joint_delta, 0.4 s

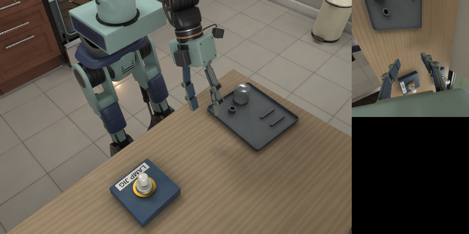R joints -1 16 -13 127 15 14 62, 507 -89 157, 40 -8 -91, 91 9 39, 70. Torso joints 418. Base. Camera 842 -527 729, -47 46 -75, 71 71 -1

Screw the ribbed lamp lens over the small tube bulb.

R482491588507374515287500 B500500500
